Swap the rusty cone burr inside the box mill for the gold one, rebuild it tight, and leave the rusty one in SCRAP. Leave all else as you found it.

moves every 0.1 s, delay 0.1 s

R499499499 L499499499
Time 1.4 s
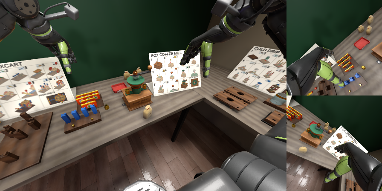C540 R547540336500600500462500593096t515488623i521606624m504606625r487607622l472604602e614536291 L424542347500600500537500407096t515512623i521394624m504394625r487393622l472396602e397530267 E478540

R499496498 L499497498
R500491498e500492500 L500491498e500492500
R500483498e501485500 L500483499e500484500
R499477499e500479500 L500477499e500478500
R499473499e499476500 L499474499e502476500
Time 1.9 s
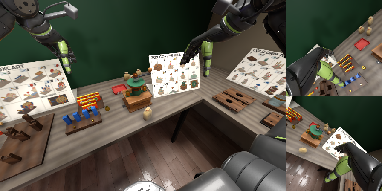C540 R547539336500600500462500593096t515488623i521606624m504606625r487607622l472604602e614537291 L424542347500600500537500407096t515512623i521394624m504394625r487393622l472396602e397531267 E478540

R499474499e499477500 L499474498e502477501
R499478498e500480500 L500477498e501480501
R500479498e500480500 L500479499e500480500
R500478499e500480500 L499479499e500479500
R499479499e500480500 L499479498e499480500
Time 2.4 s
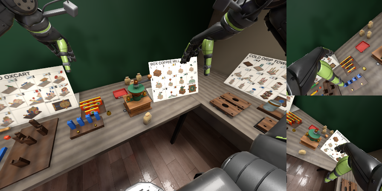C540 R547538336500600500462500593096t515488623i521606624m504606625r487607622l472604602e614536291 L424540347500600500537500407096t515512623i521394624m504394625r487393622l472396602e398531267 E478540

R499478498e500479500 L499478498e500480500
R499480498e501481499 L499480499e499481500
R499486498e502484499 L499486499e498484500
R500493499 L500494498
hold
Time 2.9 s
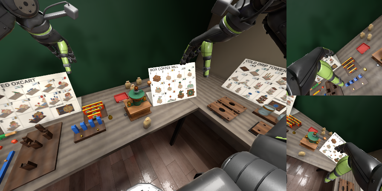C540 R547540336500600500462500593096t515488623i521606624m504606625r487607622l472604602e614537291 L424542347500600500537500407096t515512623i521394624m504394625r487393622l472396602e397531267 E478540

R500499498 L499499498
hold
hold
hold
B501494502
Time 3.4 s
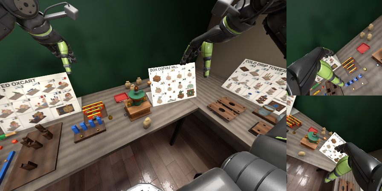C540 R547540336500600500462500593096t515488623i521606624m504606625r487607622l472604602e614536291 L424542347500600500537500407096t515512623i521394624m504394625r487393622l472396602e397531267 E478540

B502484504
B503473508
B504463510
B506455513
B507449514
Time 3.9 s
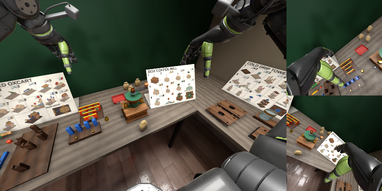C540 R547539336500600500462500593096t515488623i521606624m504606625r487607622l472604602e613537290 L425542347501600500537500407096t515512623i521394624m504394625r487393622l472396602e396531267 E478540

B507446515
B506445515
B506447515
B506450514
B506456513
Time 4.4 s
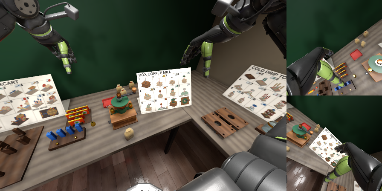C540 R547540336499600500462500593096t515488623i521606624m504606625r487607622l472604602e611536289 L424542347500600500537500407096t515512623i521394624m504394625r487393622l472396602e394531266 E478540

B505464510
B503474507
B501485504
hold
hold
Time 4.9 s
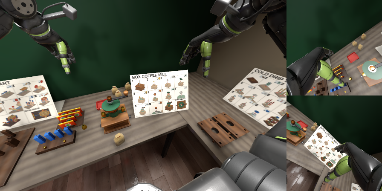C540 R546540335499600500462500593096t515488623i521606624m504606625r487607622l472604602e612536290 L423542347500600500537500407096t515512623i521394624m504394625r487393622l472396602e395531265 E478540

R498498498
hold
hold
hold
hold
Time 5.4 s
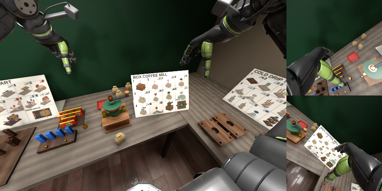C540 R547540336500600500462500593096t515488623i521606624m504606625r487607622l472604602e614536291 L424542347500600500537500407096t515512623i521394624m504394625r487393622l472396602e397530267 E478540

hold
hold
hold
E505502
E526508
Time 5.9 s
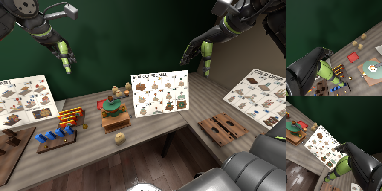C540 R547540336500600500462500593096t515488623i521606624m504606625r487607622l472604602e614536291 L424542347500600500537500407096t515512623i521394624m504394625r487393622l472396602e397530267 E478540

E554517
E576523
E579524
E559518
hold
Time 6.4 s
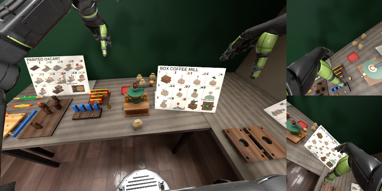C545 R578537317500600500493500600096t515488623i521606624m504606625r487607622l472604602e628534254 L464540365500600500507500400096t515512623i521394624m504394625r487393622l472396602e414528297 E496545

hold
hold
hold
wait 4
Ri501500500r500487501l500497502
Ri502500500m501500500r500460494l502476507
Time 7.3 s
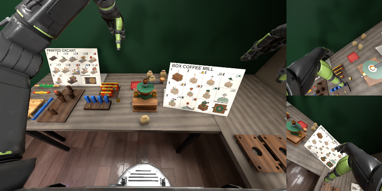C547 R584537311500600500500500600096t515488623i521606624m504606625r487607622l472604602e630534244 L475539368500600500499500400096t515512623i521394624m504394625r487393622l472396602e419528304 E500547

Ri502500500m502500500r502439468l506444494
Rm502500500r503449451l507439465
Rr502476453l504462454
Rr501496474l501491465
Rl500500488
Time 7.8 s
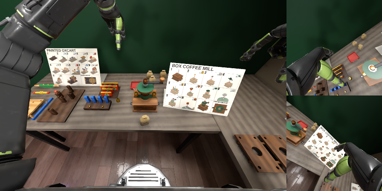C547 R584537311500600500500500600096t515488623i523606624m506606625r490540576l479538575e630534244 L475539368500600500499500400096t515512623i521394624m504394625r487393622l472396602e419528304 E500547

Rt500502501i501497501m500498500l501501495
R494501501500501500500t500512501i501485501m500488500 L494501495
R487503505500502500500t500511501 L488504490
R477505511500504500500t500513501i500489500m500488500 L478508484
R467508516500506500500t500512500i500490500m500488500 L469511477
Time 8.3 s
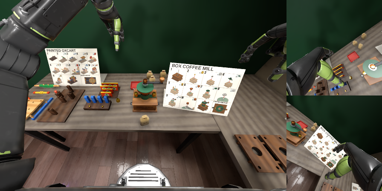C547 R582538312499600500502500600082t515497624i524592626m506597625r490541566l479539560e629532246 L473540366500600500499500400096t515512623i521394624m504394625r487393622l472396602e416529303 E500547

R460511519500507499500t500512500i500488500m500488500 L461514472
R456514521501508500500t500511500i500489500m500488500e480471526 L458515469
R455515522501509500500t500511500i500488500m500488500 L458516468
R455514522501509500500t500510500i500495500m500489500 L459516467
R455515523500509500500t500508500i500495500m500495500 L459517467
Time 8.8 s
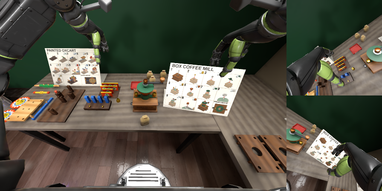C547 R562545323500600500516500599049t515514625i524577626m506579625r490541566l479539560e620518259 L453548352500600500499501400096t515512623i521394624m504394625r487393622l472396602e395538292 E500547

R456515523500509500500t500503500m500496500 L458516468e463515461
R456516522501508501500t500499500m500499500 L460515470e467513459
R456516522501508501500t500508498i499494499m500494499r500500498l500500498 L464514472e473511460
R457517522500509500500t500502500i500499500m500499500r500500499l500500499 L473510477
R457518522501509500500e450492531 L482507484
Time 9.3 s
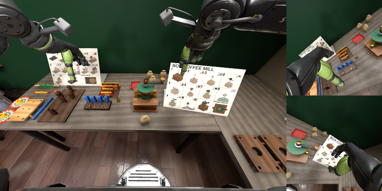C547 R537554336500600500532501595035t515521624i524571626m506571625r490541566l479539560e599507278 L432557335501600500499500400096t515512623i521394624m504394625r487393622l472396602e376546271 E500547

R458519523501508500500r500500501l500500501e450496528 L490503492
R459519522501508500500e450502526 L497500496
R460521521500508501500e450508525
R461523520500508501500
R467524517501505500500
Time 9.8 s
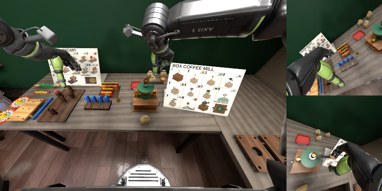C547 R514565349500600499547501588033t515522625i524571626m506571625r490540566l478539560e572507294 L426560331501600500499500400096t515512623i521394624m504394625r487393622l472396602e373547264 E500547

R475523513
R486521507
R496518502
R500511499
hold
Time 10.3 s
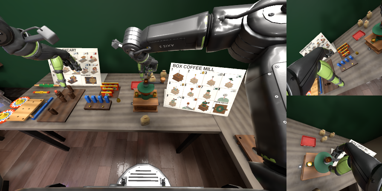C547 R502578355500600500551500586033t515522625i524571626m506571625r490540566l478539560e558514301 L427560331501600500499500400096t515512623i521394624m504394625r487393622l472396602e373547264 E500547

L501499499
hold
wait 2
R502498499
R503498498 L502498498
R503498498
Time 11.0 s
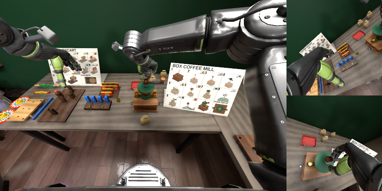C547 R501579355500600500550500586033t515522625i524571626m506571625r490540566l478539560e558514301 L426560331501600500499500400096t515512623i521394624m504394625r487393622l472396602e373547264 E500547

hold
hold
R501499499500501500500
R501500500500506500500
R501501500500512500500
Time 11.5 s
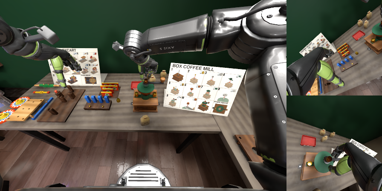C547 R502579355500600500551500586033t515522625i524571626m506571625r490540566l478539560e558514301 L427559331501600500499500400096t515512623i521394624m504394625r487393622l472396602e373547264 E500547

R501502501500515500500
R502502501500517500500
R502502501500517500500
R502502501501517500500 L502498499
R502501501501517500500e487515506
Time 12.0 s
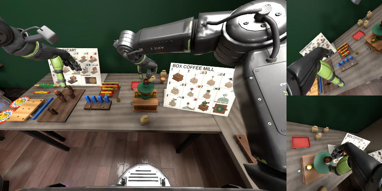C547 R502580356500600500573500569033t515522625i524571626m506571625r490540566l478539560e551517302 L427560331501600500499500400096t515512623i521394624m504394625r487393622l472396602e373547264 E500547

R502501501500518500500e488521509
R502503502500518500500e487521508
R501502502500517500500e486519506
R501502501500517500500e486520505
R502502501500517500500e486520504
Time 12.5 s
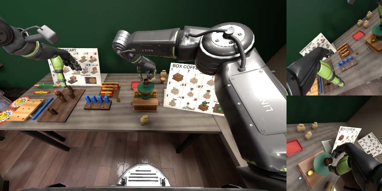C547 R503581357500600500591500541033t515522625i524571626m506571625r490540566l478539560e544526306 L427559331501600500499500400096t515512623i521394624m504394625r487393622l472396602e373547265 E500547

R502502501500517500500
R502503501500518500500
R501503500501518500500
R501503500501516500500e480505496
R502505500500510500500
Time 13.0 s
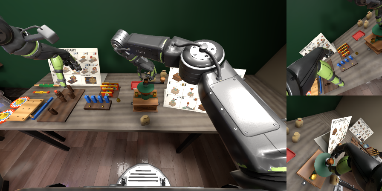C547 R503583359500600500600500509033t515522625i524571626m506571625r490540566l478539560e536533306 L427559331501600500499500400096t515512623i521394624m504394625r487393622l472396602e373547265 E500547

R502507500500505500500t500507500i500493500m500494500
R502507500t500513500i500487500m500488500
R502503499t500510500i500490500m500491500
R501500499t500505499i499498499m500499499r500500499l501500499
Rt501511496i499499498m500498497r500500497l501500497
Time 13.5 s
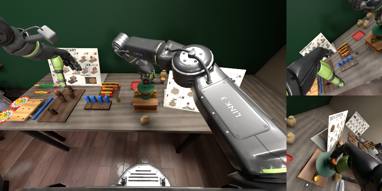C547 R503586359500600500600500498018t515529625i524561626m506563626r490540566l478539560e532536306 L427559331501600500499500400096t515512623i521394624m504394625r487393622l472396602e373547265 E500547

Rt501514495i499497498m500496497
Rt500510496i499497498m500496498r500500497l501500497
Rt500510497i499496499r500500497l501500497
Rt500508497i499497499
Rr500500497l500500498
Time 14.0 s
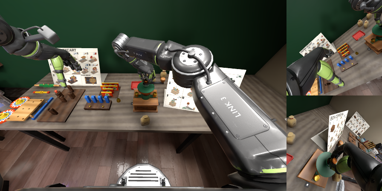C547 R503587359500600500600500499017t516531624i523562625m506564624r490540561l479539555e532536306 L427559331501600500499500400096t515512623i521394624m504394625r487393622l472396602e373547265 E500547

Rt500511497m500496498r500500497l500500498
R502498498500497500500t500509498m500497499l500500498
R502499497500483500500t500511497i500497499m500495499r500501498l500501498e518498505
R501499496500467500500t500514496i500495499m500494498e535498508
R501498497500455501500t499516496m500494498r499501498e544489505
R501498498500447501500r499501499l500501499
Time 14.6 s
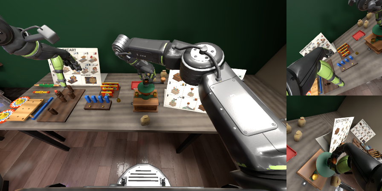C547 R503587359501600500597500523017t517531624i523562625m506563624r490541558l479540552e541534308 L427559331501600500499500400096t515512623i521394624m504394625r487393622l472396602e374547264 E500547

R501499498500443500500t498515495
R502499498500442500500i499495498r500502499l500501499e554497497
R502499499500442500500l500501499
R502499499500442500500
R502499499500444501500
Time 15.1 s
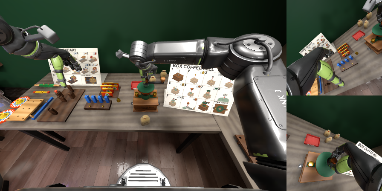C547 R502586359500600500529500596016t517531624i524561625m506563625r490543556l478541551e568530307 L427559331501600500499500400096t515512623i521394624m504394625r487393622l472396602e373547265 E500547

R503500499500447501500
R502499500500451500500
R502500500500454500500
R502499501501464501500
R502499501501482502500
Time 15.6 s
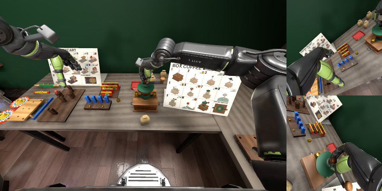C547 R502586358501600499438501579016t517531624i524562624m506563625r490543556l478542551e586538304 L427559331501600500499500400096t515512623i521394624m504394625r487393622l472396602e373547265 E500547

Rt497514496
hold
R501499501500500500500
hold
hold
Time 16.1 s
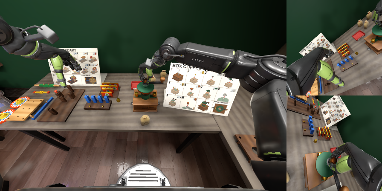C547 R502586358500600500427500568016t516531624i524561624m506563625r490543556l478542551e587541304 L427559331501600500499500400096t515512623i521394624m504394625r487393622l472396602e373547265 E500547

R501499499
Rt497515495
hold
hold
R502500501500518500500t498509497i500497499m500495498
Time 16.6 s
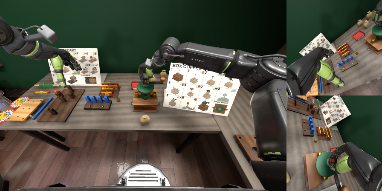C547 R502586358500600500427500568016t515531624i524561624m506563625r490543556l478542551e587540304 L427559331501600500499500400096t515512623i521394624m504394625r487393622l472396602e373547265 E500547

R502500502500536500500t500502500i500499500m500499500
R502500502500546500500t501498500i500502500m500501500e481491506
R501500501500552500500t501497500i500504500m500503500
R500500500501556500500t501497500i500504500m500504500
R500498500501557499500m500503500
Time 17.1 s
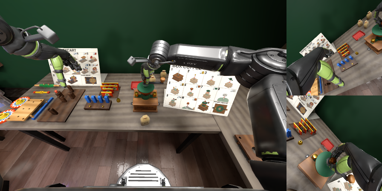C547 R503587359499600499493501600023t514527624i524564624m506566625r490543556l478542551e575534307 L427559331500600500499500400096t515512623i521394624m504394625r487393622l472396602e373547265 E500547

R499498498500557499500
R500498498500557500500t501502500i499499501m500497501r500498507l501498506e443496505
R501499498500558500500t500501500i499497501m500496501r500497510l501497509
R501498498500557499500i500496500m500495500
R500500497499553499500t500502500i500499500m500498499
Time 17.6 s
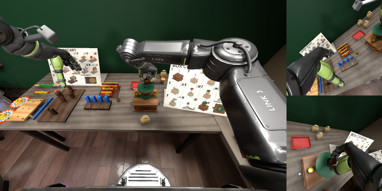C547 R503586359499600500579501562025t515526624i524565626m507567626r490541562l479539556e553533309 L427559331501600500499500400096t515512623i521394624m504394625r487393622l472396602e373547265 E500547

R500501496499545500500t501507499i500498499m499496498e449506493
R501500497500515500500t501513497i499495499m499494498r500500497l500501498e481496495
R500498499501478500500t502518495i499492498m499492498l501500497e519495503
R502498500500455500500t502515495i499491497m500492497r500500497l501500497
R502498500500446501500t501515496i499490497m500492497r500500497l501501497
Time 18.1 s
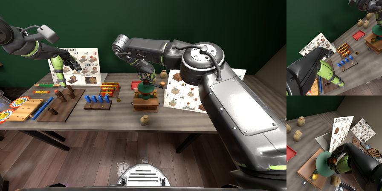C547 R503587359500600500597500523017t516531624i524563625m506563625r490540564l479539558e541534308 L427559331501600500499500400096t515512623i521394624m504394625r487393622l472396602e374547265 E500547

R501499500500443501500t500515495i498492497r500500497l501501497
R501498500500442500500t500516495i498493498
R501499500500442500500m500494498r500501497l500500498
R501499500500443500500
R501499499500445501500t499516495r500501497l500500498
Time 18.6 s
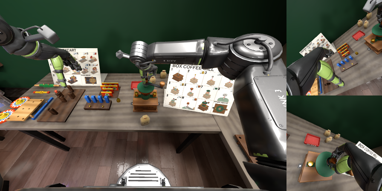C547 R503587359500600499528501596016t516530624i523561625m505561624r490540560l479540554e568530307 L427559331501600500499500400096t515512623i521394624m504394625r487393622l472396602e373547265 E500547

R501499500500448501500
R501499500500451501500
R501499500500454501500r499501499l500501499
R501499500501473501500t499509498i499496499m500497499r500501500
R501499500501507501500t500501500i500499500m500499500r500500501l500500501
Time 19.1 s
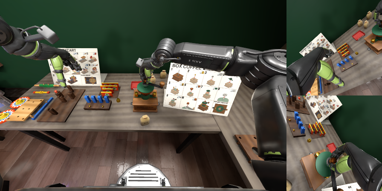C547 R502587359501600499438501579016t516531624i523562625m505561625r490541557l479540552e586538304 L427559331501600500499500400096t515512623i521394624m504394625r487393622l472396602e373547265 E500547

R501500500500534500500t500498500i500502500m500502500r500499501l500499501e489493503
R501500500500548500500t500496500i500504500m500504500e478494507
R501499500500554501500t500496500i500504500m500505500
R500498500500556501500i500503500
R500498499500557500500t500499500i500503500m500503500r500500502l501500502
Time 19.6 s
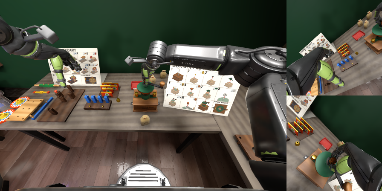C547 R503587359499600500491500600024t516526624i524565625m505565625r490541558l478540552e578535306 L427559331501600500499500400096t515512623i521394624m504394625r487393622l472396602e373547265 E500547

R500499498500558499500m501502500r500500504l501499504e443491506
R501499498500558499500t499506500i500495500m501496500r500500508l501499507
R501499499500558499500i500495500
R501499498499556500500i500495500
R501500498499551500500t500502500i500499500m501500500e447513496
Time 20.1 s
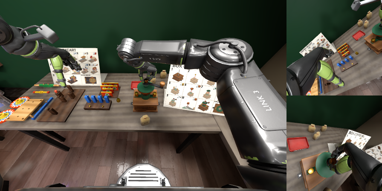C547 R503586359499600501584500555021t515528625i524564625m506565625r490540565l479539559e550533309 L427559331501600500499500400096t515512623i521394624m504394625r487393622l472396602e373547265 E500547

R501500498500536499500t502508498i499497499m500497499r500500499l500501499e458502492
R501500498500500500500t503514496i499494498m499494498r500500497l500500497e495496499
R501499499500467500500t502516495i499493498m499493497e531493504
R502498499500450501500t501510497i499495498m500495498r500500497l501500497
R502498499500445501500t499510497r500500497l501501497
